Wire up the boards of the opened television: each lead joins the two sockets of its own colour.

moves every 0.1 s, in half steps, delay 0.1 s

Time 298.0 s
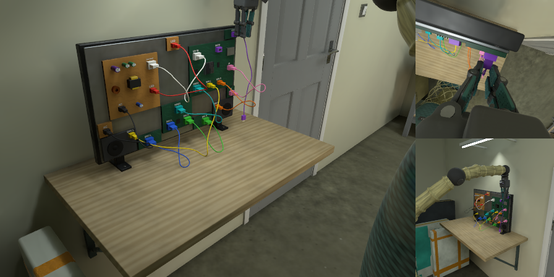C526 R535547567495600505574500568016e622504479

hold
hold
hold
hold
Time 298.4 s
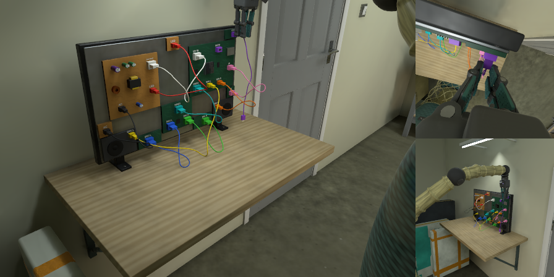C526 R535547567495600505573500568016e622504479

hold
hold
hold
R500498496
R500498498498498498511
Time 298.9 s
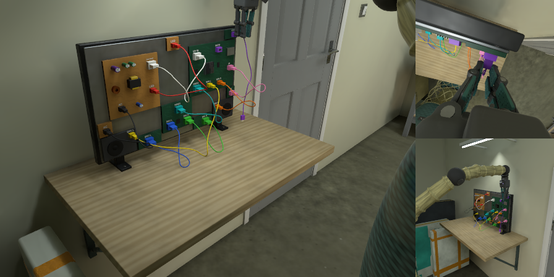C526 R535547567495600505573500568016e622504479

hold
R498500500
hold
R500500500
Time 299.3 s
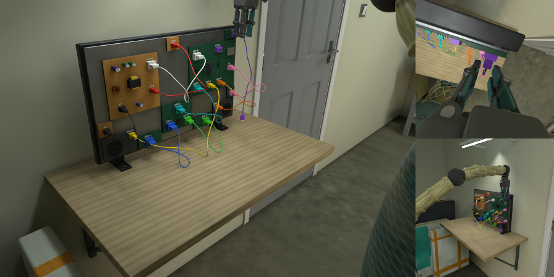C526 R535547567496600504573500568027e621505479

hold
hold
hold
R511476487
R527452470
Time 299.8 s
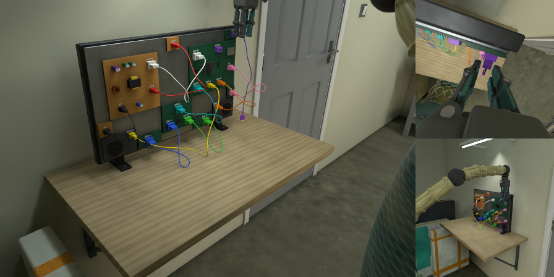C526 R535547567496600504573500568027e621505479

R547440448e568450476
R562446431500504502513e597444470
R575466420493514509500e625444467
R582490415487526515500e643456468
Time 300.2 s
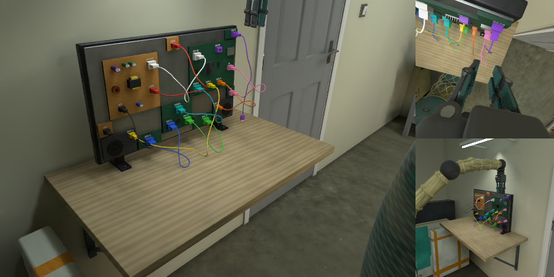C526 R546535554495600504575501567040e635495474

R583524423480538522500
R576556438473548528500
R561586467465552529500
R545602488461554529500
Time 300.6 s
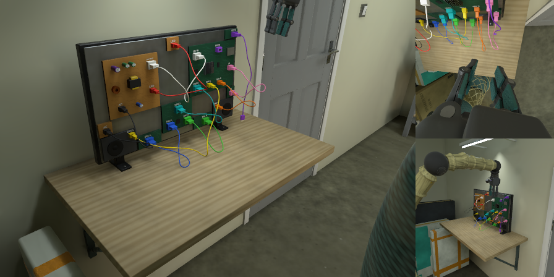C526 R563542539476597494589524539040e668489468

R532606503458554526500e585560534
R525604510454552524500e573568540
R521602516452552522500e562572544
R517602517450550520500e555576543
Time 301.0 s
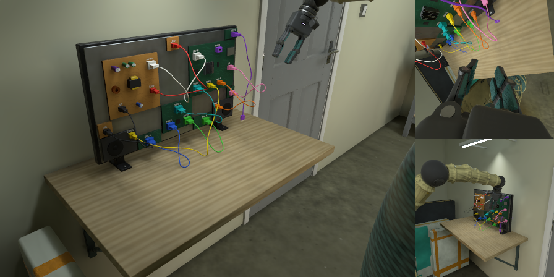C526 R570565540453586479588546491040e687501474

R516600519446544517500
R514600521444542517500
R512600525444538515500
R510600529445534513500
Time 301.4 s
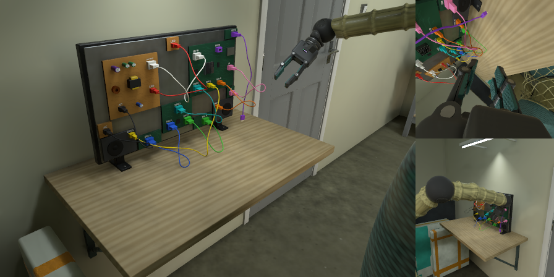C526 R573587544433567467571543445040e698517483

R503600534445530511500
R494596542445526509500
R475584556447522507500e431554550
R452564570453518506500e383526548
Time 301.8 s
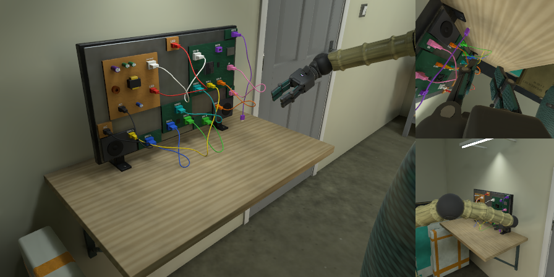C526 R573608553421545459553518417040e697536493

R420538565472512504500e372524543
R399520549490506501500e385530534
R406512516e416522521
R423516487
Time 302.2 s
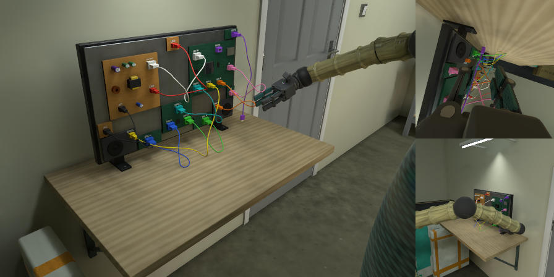C526 R556617566417535457547503412040e671542503

R446516479
R462512481
R475504486500500500500
hold
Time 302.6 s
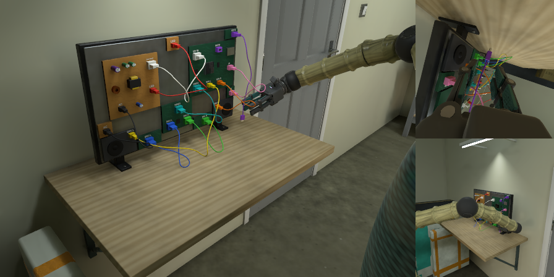C526 R545620562417535457547503412040e663544505

R500498498
hold
R498500498500500500479
R492506497498500502500
